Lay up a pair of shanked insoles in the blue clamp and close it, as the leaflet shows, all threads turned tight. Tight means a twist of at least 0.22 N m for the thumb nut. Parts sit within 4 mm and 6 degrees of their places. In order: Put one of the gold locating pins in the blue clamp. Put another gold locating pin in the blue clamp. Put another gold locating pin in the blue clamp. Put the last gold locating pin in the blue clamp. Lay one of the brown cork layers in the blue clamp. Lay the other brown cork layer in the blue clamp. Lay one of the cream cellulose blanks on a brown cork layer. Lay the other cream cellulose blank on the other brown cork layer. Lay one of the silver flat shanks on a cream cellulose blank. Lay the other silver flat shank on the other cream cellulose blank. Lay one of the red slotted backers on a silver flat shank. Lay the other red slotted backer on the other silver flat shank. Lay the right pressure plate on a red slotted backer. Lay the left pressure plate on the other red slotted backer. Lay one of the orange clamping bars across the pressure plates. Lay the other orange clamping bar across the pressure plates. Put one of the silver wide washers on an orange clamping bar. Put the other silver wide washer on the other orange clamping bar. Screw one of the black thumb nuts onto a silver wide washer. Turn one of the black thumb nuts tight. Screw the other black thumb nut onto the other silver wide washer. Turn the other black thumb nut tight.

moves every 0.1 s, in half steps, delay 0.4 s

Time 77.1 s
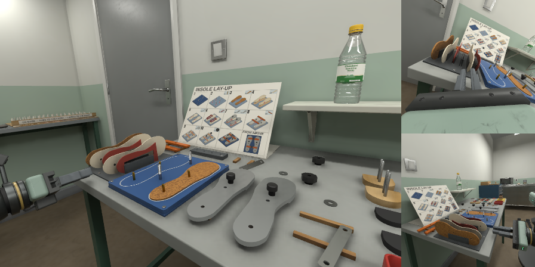C512 R420555373561500579572459444011e418475298

R511500554510496510500
R524500544
R520502529
R513500516
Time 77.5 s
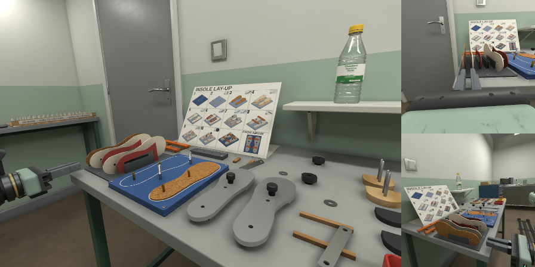C512 R404556387561497579579497438011e416493297

hold
hold
hold
hold
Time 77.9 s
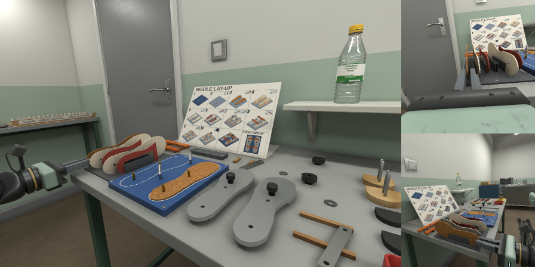C512 R408555396561497579580500439011e419498299

hold
R497500500
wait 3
R500500500500500500489
hold
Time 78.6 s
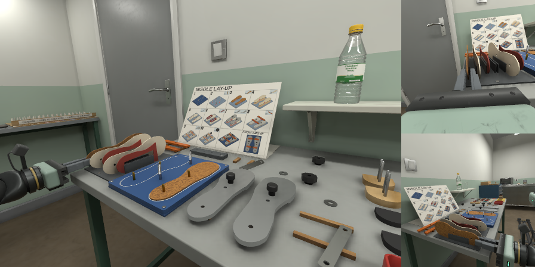C512 R408556396560497580580500440011e419498299

hold
hold
R500492500
R500472500
R500450500
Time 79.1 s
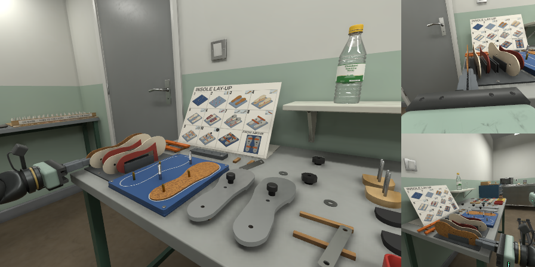C512 R408556396560497580580500440002e419498299

R500428500
R504414498500502503500
R513404490507502511500
R523414480515500520500e520398498
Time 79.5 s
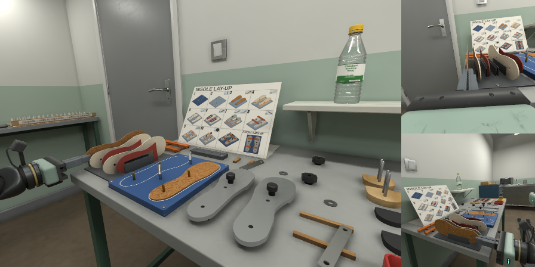C512 R408550396560497580580500440002e418491299

R539452467524498534500
R553488458532498546500
R560504453536500549500
R558506452537500550500
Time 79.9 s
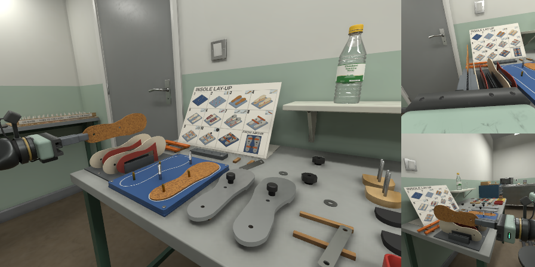C512 R410532394561497580580507440002e419476299

R558506452536500551500
R557506453536498551500e532464505
R557506453537498550500
R560508453537500550500
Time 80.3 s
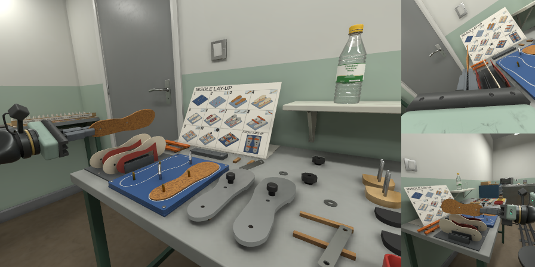C512 R421529385560499580571546448002e425460299

R558506452536500551500
R557510453536498551500
R557524453534498550500
R551542458532498546500
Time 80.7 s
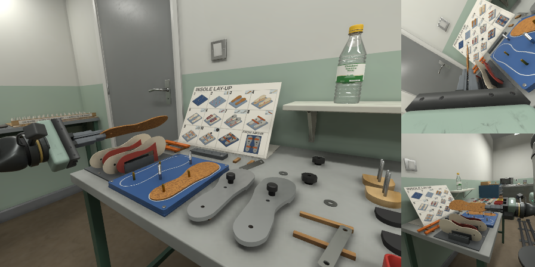C512 R434531375559499581547582467002e431451299

R536568470524500531500
R518582484512500517500e498574532
R508574493505500507500
R504554498
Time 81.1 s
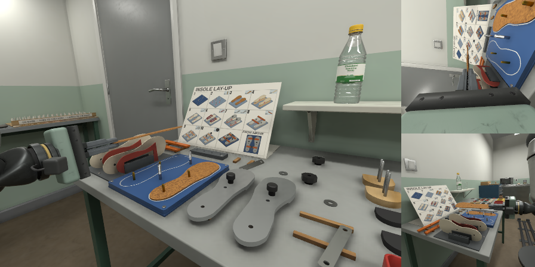C512 R447534364557500582512599491002e437448301

R500528500
hold
hold
hold
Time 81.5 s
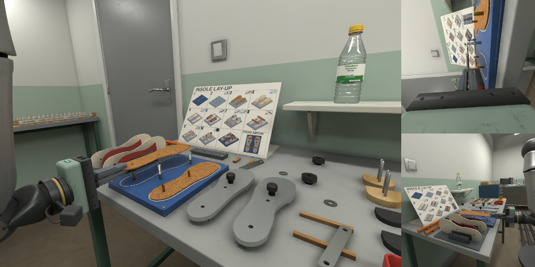C512 R451550361557500582500600500002e437461307

hold
R498504499
R497510500499500502500
R499510502498500503500
R500508500498500503500
R501508498495500503500
